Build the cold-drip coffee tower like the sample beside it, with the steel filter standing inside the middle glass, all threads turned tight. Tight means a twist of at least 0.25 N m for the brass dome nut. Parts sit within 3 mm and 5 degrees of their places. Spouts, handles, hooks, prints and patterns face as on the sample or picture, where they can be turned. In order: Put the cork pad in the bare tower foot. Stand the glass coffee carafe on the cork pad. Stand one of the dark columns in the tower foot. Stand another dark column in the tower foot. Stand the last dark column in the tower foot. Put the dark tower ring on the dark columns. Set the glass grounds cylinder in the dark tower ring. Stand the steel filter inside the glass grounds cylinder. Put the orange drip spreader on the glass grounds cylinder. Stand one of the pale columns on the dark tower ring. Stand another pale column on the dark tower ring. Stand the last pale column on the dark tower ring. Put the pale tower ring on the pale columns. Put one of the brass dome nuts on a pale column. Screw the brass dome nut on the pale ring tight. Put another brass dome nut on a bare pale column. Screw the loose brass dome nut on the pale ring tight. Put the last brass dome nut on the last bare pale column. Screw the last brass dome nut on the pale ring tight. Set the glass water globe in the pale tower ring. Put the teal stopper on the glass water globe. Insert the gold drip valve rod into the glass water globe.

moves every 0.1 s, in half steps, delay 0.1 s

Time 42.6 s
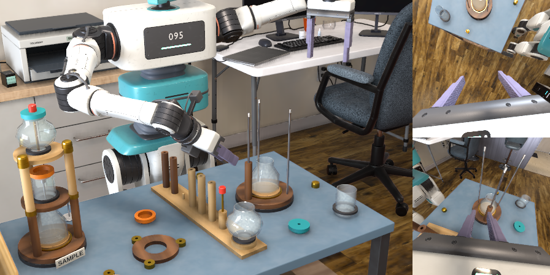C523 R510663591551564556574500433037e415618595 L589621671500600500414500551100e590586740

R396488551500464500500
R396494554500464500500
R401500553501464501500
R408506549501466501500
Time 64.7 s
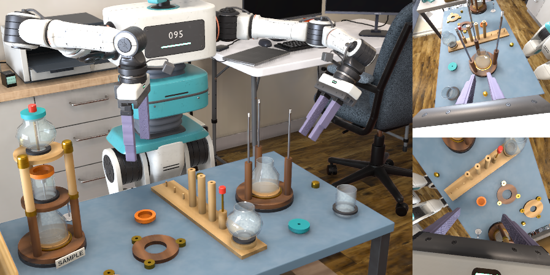C523 R457651573500600501482501402125e388581602 L567659616447580473456501590040e590608708

R522566420499534499500 L535472584517500469539
R521570424497534500500 L535470584517500469500
R522574428497532500500 L535470587517502469500
R522578431499528499500 L536468591517502469500
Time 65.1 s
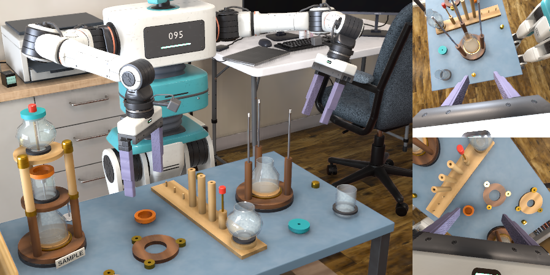C523 R461666556499600501457501410125e400588597 L575653634468593483455501589075e593600720

R518582441499524499500 L537468595516500470500
R515584452497520500500 L537466595516500473500
R510574468496514499500 L534464592514502478500
R506554486 L532464587511502483500e495486552
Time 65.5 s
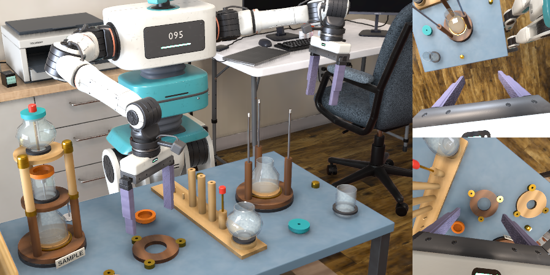C523 R465684543500600501441501419125e414600594 L583645655490599494455501589100e593596732

R501530496 L525470571509500489500e495492547
R501510499 L517480548
R501502499 L511492526
L504496510501502499500
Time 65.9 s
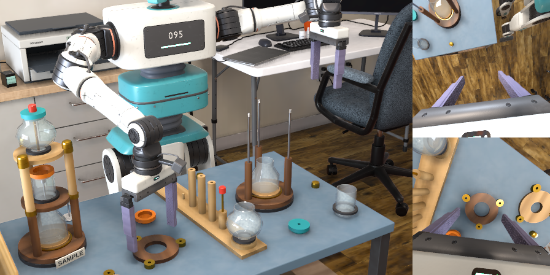C523 R466692541500600500439500421125e416604594 L589639670500600500455500589100e592595742

hold
hold
hold
R501508499501502501500
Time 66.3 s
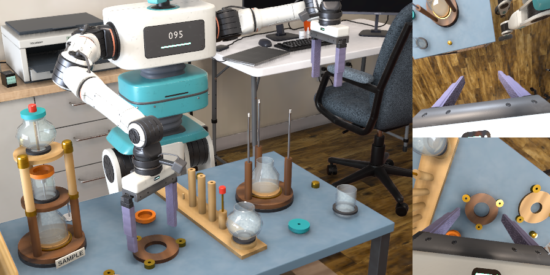C523 R466692541500600500439500421125e416604594 L589638672500600500456500590100e592595743

R501518499
R500528500
R499532499
R500526500
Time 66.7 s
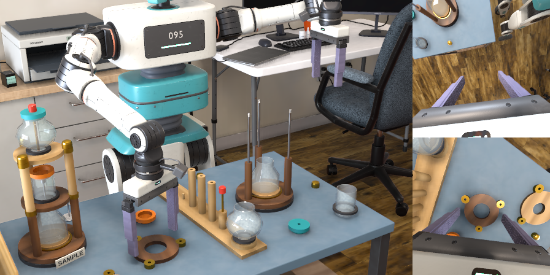C523 R466695541500600500438500422125e418607594 L590639671500600500456500590100e592595742

R500518500
R500510500
hold
hold
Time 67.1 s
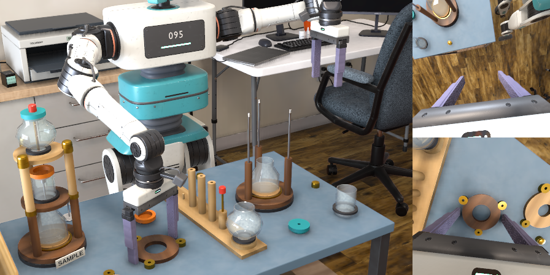C523 R466700541500600500438500422125e419609594 L589639671500600500456500590100e592595742

R500498500500500500476
hold
R500500500
hold
hold
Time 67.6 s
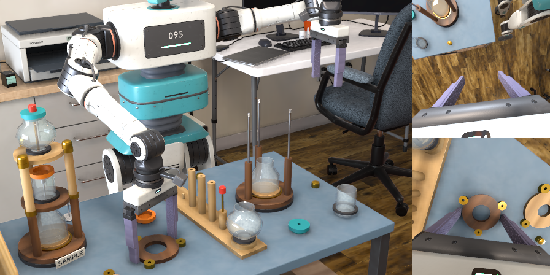C523 R466699541500600500438500422110e419609594 L589639671500600500456500590100e592595742

hold
R500500500500500500492
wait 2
Re494514500
R500492500
R500478500
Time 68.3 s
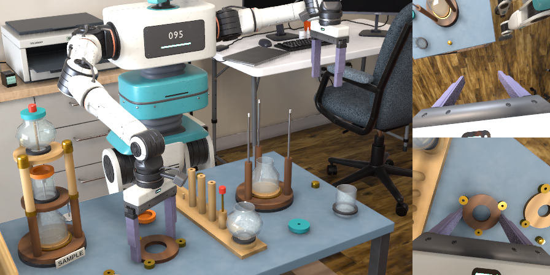C523 R466699541500600500438500421109e418610594 L589638671500600500456500590100e592595742

R503452500
R504430504
R508414509500502500500 L500500500
R513404513500504500500
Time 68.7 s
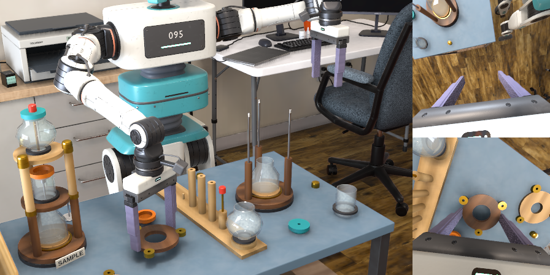C523 R467690541500600500438500422109e416606594 L589639671500600500456500590100e592595742

R520402517501506501500
R527404524501508501500
R535408530500510500500
R539412534500512500500
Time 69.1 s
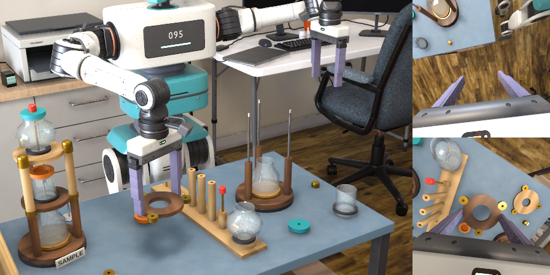C523 R471668545500600500434500425109e415595595 L589639671500600500456500590100e592595742

R545418540503512500500
R550424546503514500500e530454516
R555430550500516500500e535454516
R559434551500516500500e538462519
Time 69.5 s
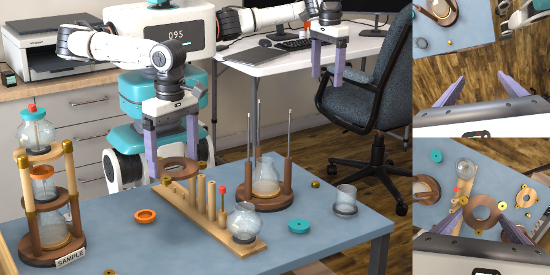C523 R481650553500600501427500431109e420585597 L589639671500600500456500590100e592595742

R562442554500518500500
R565448557500520500500
R567454560500520500500
R572458561501518499500
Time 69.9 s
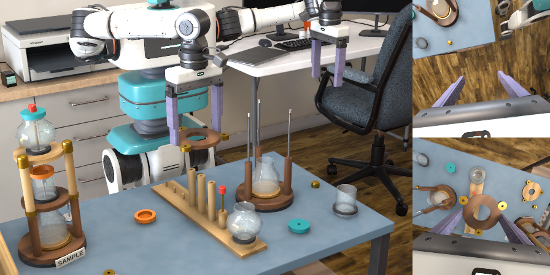C523 R494637566500600500418500442109e429578602 L589639671500600500456500590100e592595742

R573464563500520500500
R574468564500520500500
R574474564500520500500
R574482567500522500500
